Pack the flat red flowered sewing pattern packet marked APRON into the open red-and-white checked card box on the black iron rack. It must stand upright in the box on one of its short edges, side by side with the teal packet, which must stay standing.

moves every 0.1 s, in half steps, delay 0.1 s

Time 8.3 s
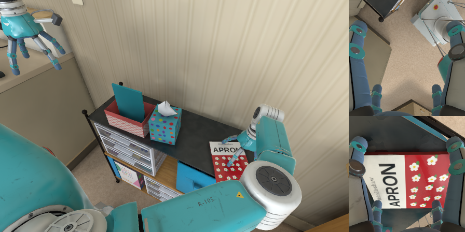C546 R568650343486599500431490428126t500427623i572500623m500573624r427500623e544583279 L400564368500600501590501456126t500573623i573500623m500427623r427500623e333534383

R475502499500500500500
R460498498
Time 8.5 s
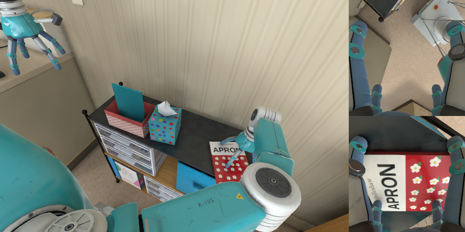C546 R565650343486599500431490428126t500427623i574500623m500573624r427500623e544583278 L400564368500600501590501456126t500573623i573500623m500427623r427500623e333534383

R450498499
R442498499
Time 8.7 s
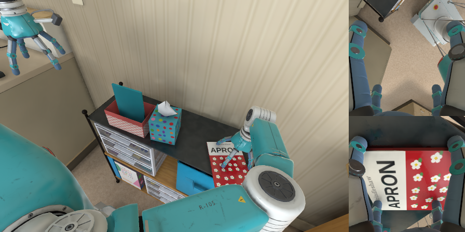C546 R561651343486599500431490428126t500427623i574500623m500573624r427500623e545583277 L400564368500600501590501456126t500573623i573500623m500427623r427500623e333534383

R438498500i498500501
R438498500
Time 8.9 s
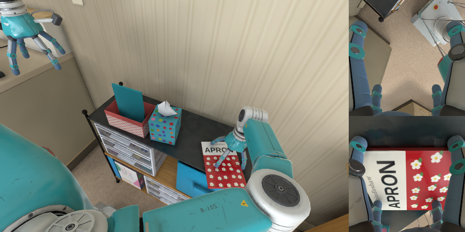C546 R553650343486599500431490428126t500427623i574500623m500573624r427500623e546582274 L400564368500600501590501456126t500573623i573500623m500427623r427500623e333534383

R439498499i497500501
R450498499e502492496
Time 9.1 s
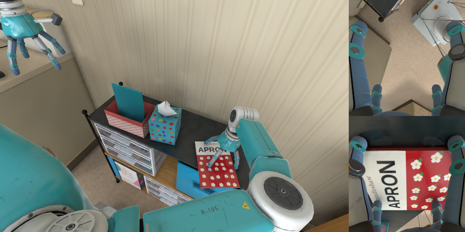C546 R547650343486599500431490428126t500427623i574500623m500573624r427500623e546582273 L400564368500600501590501456126t500573623i573500623m500427623r427500623e333534383

R465496500
R484484501i497500501
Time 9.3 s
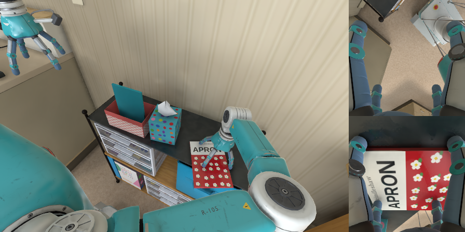C546 R543650343486599500431490428126t500427623i573500623m500573624r427500623e546580273 L400564368500600501590501456126t500573623i573500623m500427623r427500623e333534383

R501474499
R504478499i499500500
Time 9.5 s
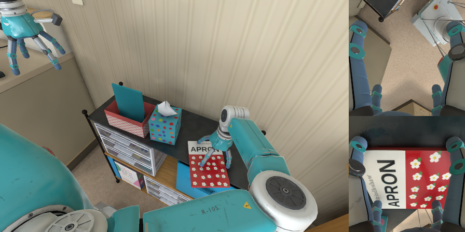C546 R543648343486599500431490428126t500427623i571500623m500573624r427500623e546579273 L400564368500600501590501456126t500573623i573500623m500427623r427500623e333534383

Ri501500500
hold
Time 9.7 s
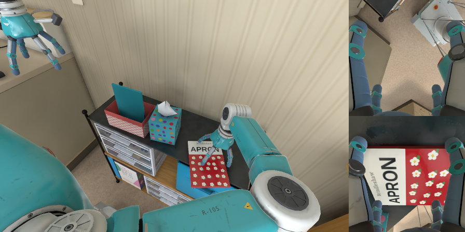C546 R543647343486599500431490428126t500427623i571500623m500573624r427500623e546579273 L400564368500600501590501456126t500573623i573500623m500427623r427500623e333534383

hold
hold
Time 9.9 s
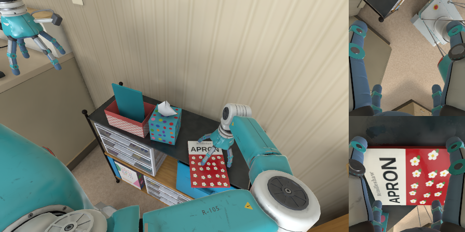C546 R543647343486599500431490428126t500427623i573500623m500573624r427500623e546579273 L400564368500600501590501456126t500573623i573500623m500427623r427500623e333534383

R502494493506498503500t500504500i496500500m500496500r504500500
R503490489512496508500t500512500i488500500m500488500r512500500
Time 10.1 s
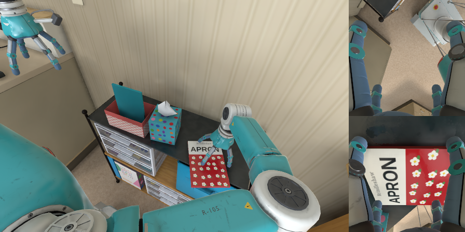C546 R543647343485599500431490428126t500427623i572500623m500573624r427500623e546579273 L400564368500600501590501456126t500573623i573500623m500427623r427500623e333534383

R506488486517494509500t500512500
R506488483519492509500t500510500i490500499m500490499r510500499
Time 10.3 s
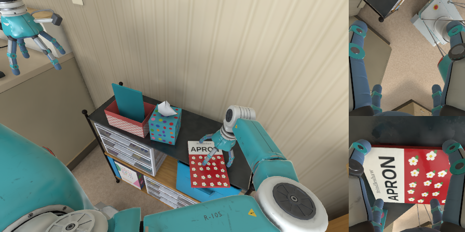C546 R543646342482598506433492426116t500435624i565500624m500565624r435500624e547579270 L400564368500600501590501456126t500573623i573500623m500427623r427500623e333534383

R504486483521492511500t500507499i490500499m500491499r510500499
R505486482522492512500t500505500i489500500m500490500r510500500
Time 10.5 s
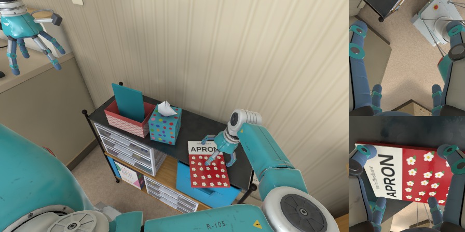C546 R544645340477596514436496423102t500442623i558500623m500558623r442500623e548578262 L400564368500600501590501456126t500573623i573500623m500427623r427500623e333534383

R506488483522492512500t500505500i488500500m500489500r511500500
R506488483521494514500t500506500i488500500m500488500r512500500
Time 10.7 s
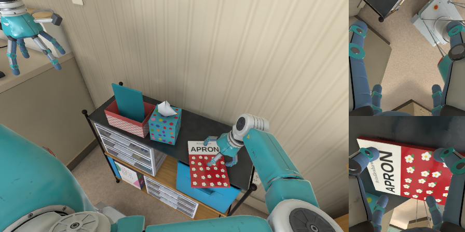C546 R545643338472594521439500421093t500445623i551500623m500552623r448500623e549578257 L400564368500600501590501456126t500573623i573500623m500427623r427500623e333534383

R506488483519494512500t500507500i488500500m500489500r511500500
R506490483521494511500t500508500i488500500m500488500r512500500
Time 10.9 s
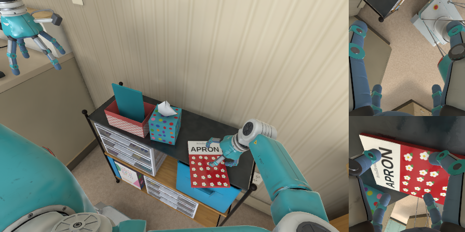C546 R545642337467591527440502420082t500449623i544500623m500545623r455500623e549578253 L400564368500600501590501456126t500573623i573500623m500427623r427500623e333534383

R505490482521494511500t500508500i488500500m500488500r512500500
R507490480521494511500t500508500i489500500m500488500r512500500
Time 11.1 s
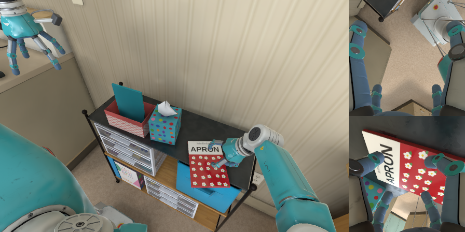C546 R546641335463587533442506419071t500454623i537500623m500538623r462500623e549578249 L400564368500600501590501456126t500573623i573500623m500427623r427500623e333534383

R507490480524494511500t500510500i495500500m500494500r505500500
R504492480524496511500t500512500i496500500m500495500r505500500
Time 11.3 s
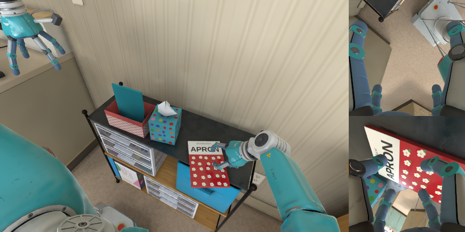C546 R546640333459582540444511418060t500459623i532500623m500533623r468500623e549578245 L400564368500600501590501456126t500573623i573500623m500427623r427500623e333534383

R504492478524496508500i499500500m500499500r501500500
R503492476524498505500t500504499i491500498m500490498r510500498
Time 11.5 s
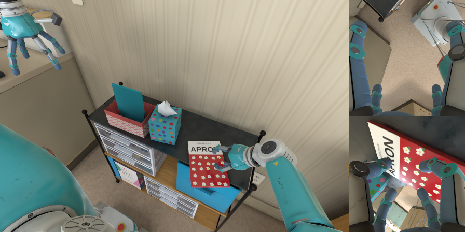C546 R547640331455577546444516419051t500466623i531500623m500531623r469500623e548578241 L400564368500600501590501456126t500573623i573500623m500427623r427500623e333534383

R500492473524500503500t500503500i499500500m500498500r502500500
R497492470524500500500t500505499i494500498m500494498r506500498
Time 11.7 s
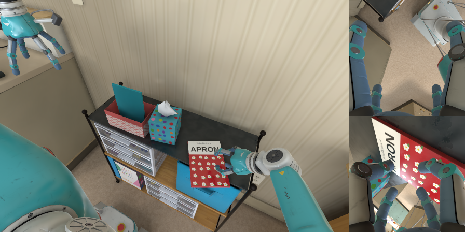C546 R547639328454572553444523420046t500467623i527500622m500527623r473500623e547577236 L400564368500600501590501456126t500573623i573500623m500427623r427500623e333534383

R496494466524502497500t500511497i488500496m500488496r512500496
R496496460524504494500t500501500i502500500m500503500r497500500
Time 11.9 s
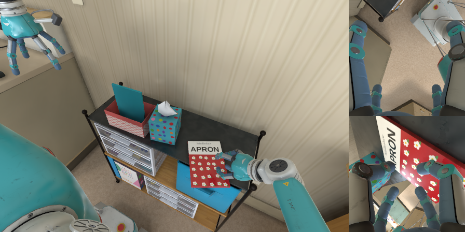C546 R546638326455568558444529422042t500470623i526500622m500526622r474500622e547576234 L400564368500600501590501456126t500573623i573500623m500427623r427500623e333534383

R495498453524506494500i505500502
R496502445523508495500
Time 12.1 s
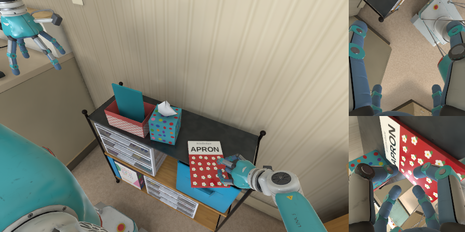C546 R546638320458562566443539428040t500472622i525500622m500525622r474500622e544572225 L400564368500600501590501456126t500573623i573500623m500427623r427500623e333534383

R496512436519510497500m500504501r496500501
R493524433517514498500e482476462
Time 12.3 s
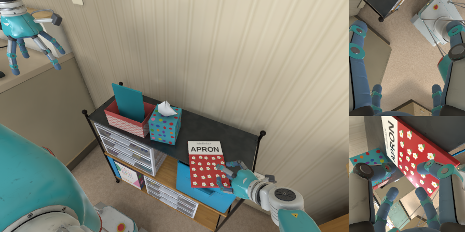C546 R545639314462558572441545433045t500470623i529500623m500529623r471500623e542569220 L400564368500600501590501456126t500573623i573500623m500427623r427500623e333534383

R488534446518514499500i501500500
R485540460520512498500
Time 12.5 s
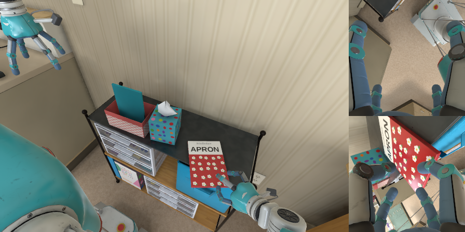C546 R544642309465555576439548437045t500470623i529500623m500529623r471500623e541567218 L400564368500600501590501456126t500573623i573500623m500427623r427500623e333534383

R480542478520510495500
R475538493520508492500
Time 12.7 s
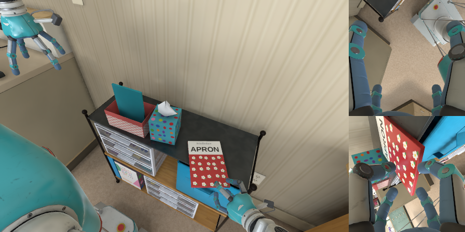C546 R542647306470547583436555445046t500470623i529500623m500529623r471500623e538575211 L400564368500600501590501456126t500573623i573500623m500427623r427500623e333534383

R474534504520504490500
R478528512519502491500
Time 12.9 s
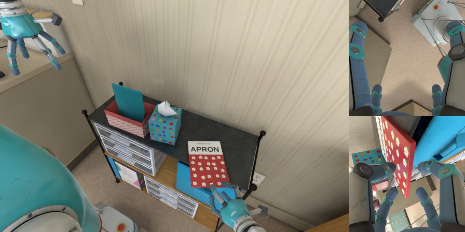C546 R539651306473542587438561451046t500470623i529500623m500529623r471500623e536583207 L400564368500600501590501456126t500573623i573500623m500427623r427500623e333534383

R482516522512500495500
R484506530506500497500
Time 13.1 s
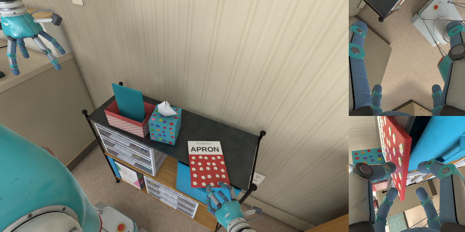C546 R538653309474538589439565455046t500470623i529500623m500529623r471500623e534589206 L400564368500600501590501456126t500573623i573500623m500427623r427500623e333534383

R489500532
R492500527
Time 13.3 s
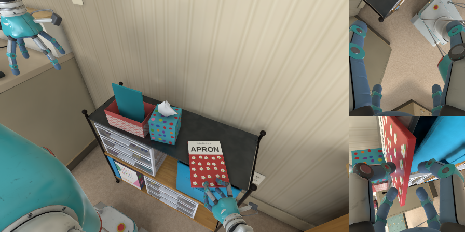C546 R536653312475537589439566456046t500470623i529500623m500529623r471500623e535592208 L400564368500600501590501456126t500573623i573500623m500427623r427500623e333533383

R495498515
hold
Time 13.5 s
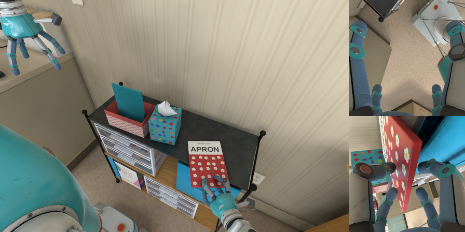C546 R536654314475537589439566455046t500470623i529500623m500529623r471500623e535593209 L400564368500600501590501456126t500573623i573500623m500427623r427500623e333533383

R499496499
hold
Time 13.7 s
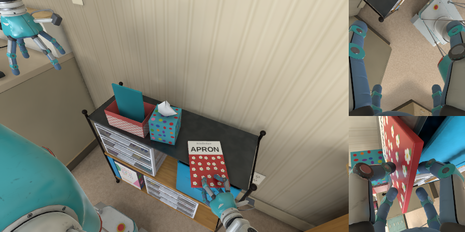C546 R536654314475537589439565455046t500470623i529500623m500529623r471500623e535593209 L400564368500600501590501456126t500573623i573500623m500427623r427500623e333533383

Rt500504500i496500500m500497500r503500500
Ri495500500m500496500r504500500
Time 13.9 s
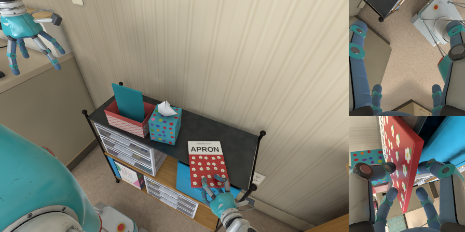C546 R536653314475537589439565455045t500470623i529500623m500529623r471500623e535592209 L400564368500600501590501456126t500573623i573500623m500427623r427500623e333533383

Rt500504500i495500500m500496500
Rt500504500i495500500m500496500r504500500
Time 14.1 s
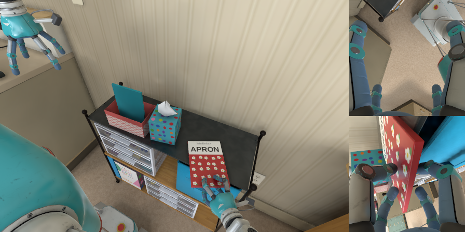C546 R536653314475537589439565455039t500474623i526500623m500526623r474500623e535592209 L400564368500600501590501456126t500573623i573500623m500427623r427500623e333534383

Rt500504500i495500500m500496500r504500500
Rt500504500i495500500m500496500r504500500
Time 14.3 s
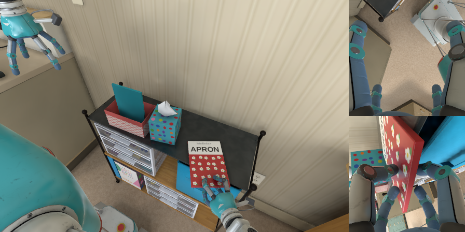C546 R536653314475537589439565455034t500476623i523500623m500524623r475500623e535592209 L400564368500600501590501456126t500573623i573500623m500427623r427500623e333534383

Rt500504500i495500500m500496500r504500500
Rt500504500i495500500m500496500r504500500
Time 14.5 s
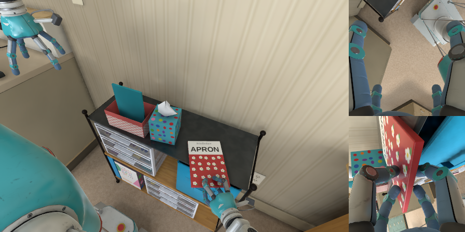C546 R536653314475537589439565455030t500478623i520500623m500522623r478500623e535592209 L400564368500600501590501456126t500573623i573500623m500427623r427500623e333534383

Rt500499500i495500500m500496500r504500500
Rt500499500i495500500m500496500r499500500
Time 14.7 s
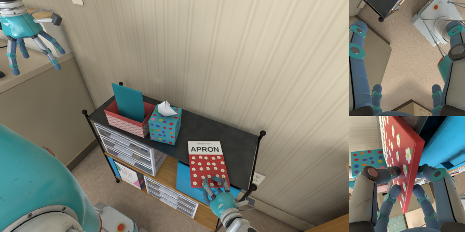C546 R536653314475537589439566455027t500479623i518500623m500520623r479500623e535592209 L400564368500600501590501456126t500573623i573500623m500427623r427500623e333533383

Ri494500500m500496500r499500500
Ri494500500m500495500
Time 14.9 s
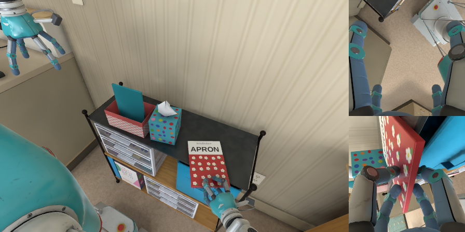C546 R536653314475537589439565455026t500478623i515500624m500518623r478500623e535592209 L400564368500600501590501456126t500573623i573500623m500427623r427500623e333534383

Ri494500500m500495500
Ri494500500m500495500
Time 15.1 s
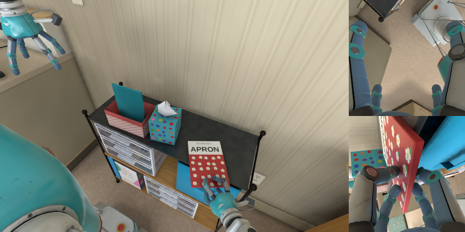C546 R536653314475537589439565455024t500478623i512500624m500515623r478500623e535592209 L400564368500600501590501456126t500573623i573500623m500427623r427500623e333534383

Ri494500499m500495500
Ri494500499m500495500
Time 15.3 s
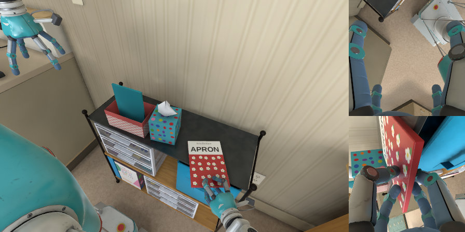C546 R536653314475537589439565455021t500478623i509500624m500513623r478500623e535592209 L400564368500600501590501456126t500573623i573500623m500427623r427500623e333534383

Ri499500499m500495500
Rm500495500
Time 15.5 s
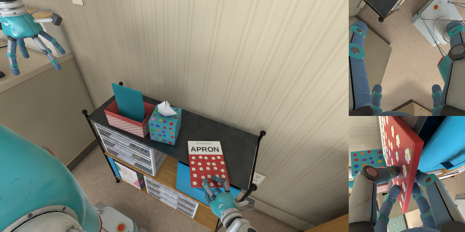C546 R536654314475537589439565455018t500478623i509500624m500510624r477500623e535592209 L400564368500600501590501456126t500573623i573500623m500427623r427500623e333534383

Rm500494500
Rt500501500i497500499m500498499r501500500
Rt500508497i487500493m500489493r511500495
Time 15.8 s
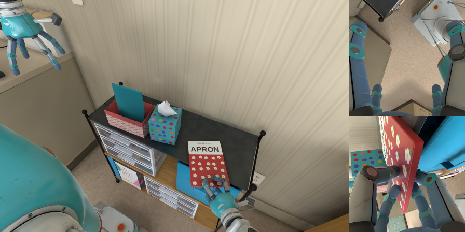C546 R536654314475537589439565455017t500478623i509500624m500508624r477500623e535592209 L400564368500600501590501456126t500573623i573500623m500427623r427500623e333534383

Rt500515493i478500486m500481486r521500490
R500494500t500518491i474500481m500475481r527500485
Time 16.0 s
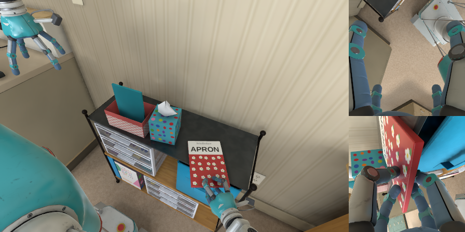C546 R536653314474537589439565455013t500481622i507500623m500507623r478500623e535592209 L400564368500600501590501456126t500573623i573500623m500427623r427500623e333533383

R499482501i474500481
R500466503t500515492
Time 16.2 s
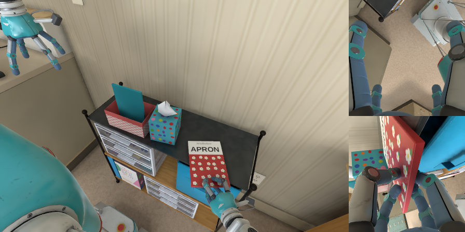C546 R536652315474537589439566456012t500482622i507500623m500507623r479500622e535592209 L400564368500600501590501456126t500573623i573500623m500427623r427500623e333534383

R500444506i475500482
R498428510
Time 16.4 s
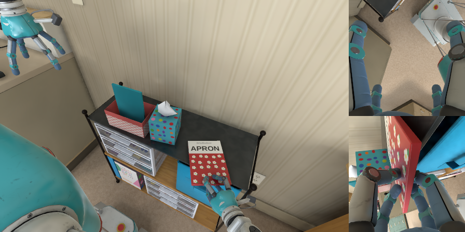C546 R536647315474537589439565456011t500482622i506500623m500507622r481500622e536587209 L400564368500600501590501456126t500573623i573500623m500427623r427500623e333534383

R501418513497496500500r523500487
R505416514494490503500
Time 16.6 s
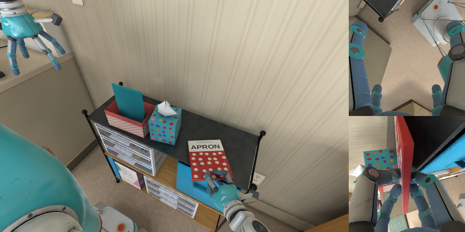C546 R535641316474537589439565455010t500482622i506500623m500506622r482500622e537584209 L400564368500600501590501456126t500573623i573500623m500427623r427500623e333533383

R509424519487482506500
R513434523480474508500
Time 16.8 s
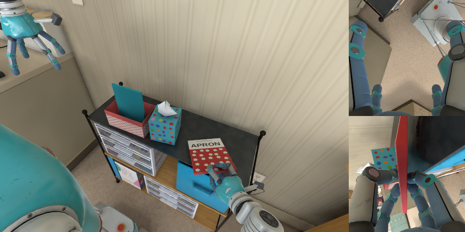C546 R536630319467541585441561447010t500482622i506500622m500506622r482500622e540569214 L400564368500600501590501456126t500573623i573500623m500427623r427500623e333533383

R507436523473470503500
R490432522463470498500e511474539
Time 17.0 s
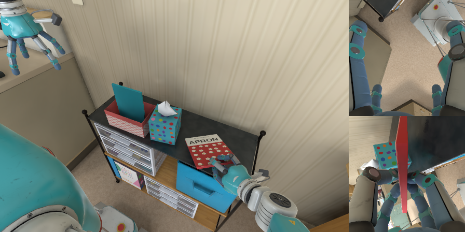C546 R537624321457549576447554435010t500482622i506500622m500506622r482500622e541561221 L400564368500600501590501456126t500573623i573500623m500427623r427500623e333533383

R475428523457470491500m501478484e514508533
R461426525453474484500e521530543
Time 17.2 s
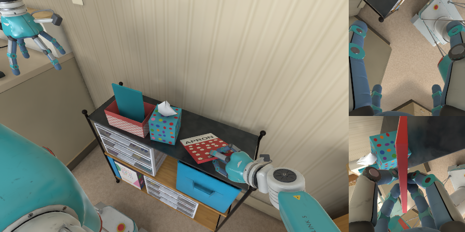C546 R534617323450562561457544421010t500482622i506500622m500506622r482500622e543562224 L400564368500600501590501456126t500573623i573500623m500427623r427500623e333534383

R449426527450478478500e527546562
R435424529450484475500e531556596
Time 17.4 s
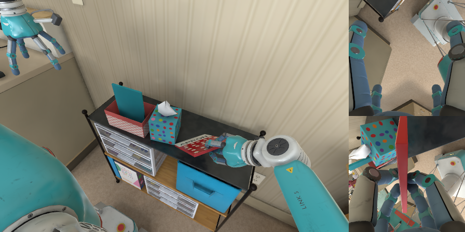C546 R529610326452576544468531411010t500482622i506500622m500506622r482500622e546566231 L400564368500600501590501456126t500573623i573500623m500427623r427500623e333534383

R423424532452490474500e527552624
R415428531459500475500e515520635 Le497494497
